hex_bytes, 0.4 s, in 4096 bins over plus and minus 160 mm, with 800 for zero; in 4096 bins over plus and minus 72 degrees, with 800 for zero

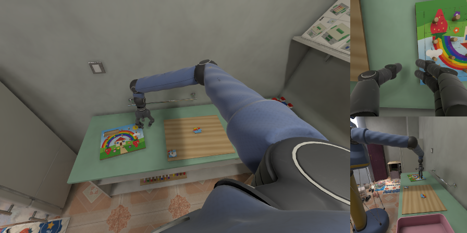R -236 822 712, 0 100 1, -99 0 -14, 32, tips 0 -28 177, 15 26 178, -15 27 178. Base. Head -31 45. Camera 900, 0 71 70, 100 0 0

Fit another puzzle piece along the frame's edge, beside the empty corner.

89E28C8017FE807B7BCA6800800800800800800800800800800800800800800
